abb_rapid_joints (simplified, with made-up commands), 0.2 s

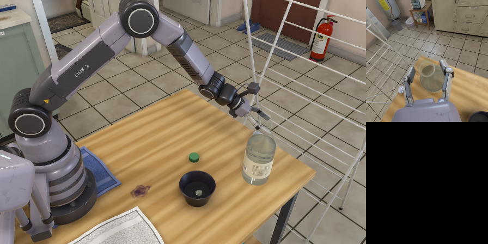R joints 6 48 98 -128 28 -32, 605 -141 231, 69 -45 -56, -55 -84 0, 57. Camera 132 -708 826, 27 72 -64, 93 -36 0
MoveAbsJ [6.2,47.9,97.9,-127.9,28.3,-32.2], v10, fine, tool0;
g_MoveTo 57.5;

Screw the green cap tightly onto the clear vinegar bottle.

! wait
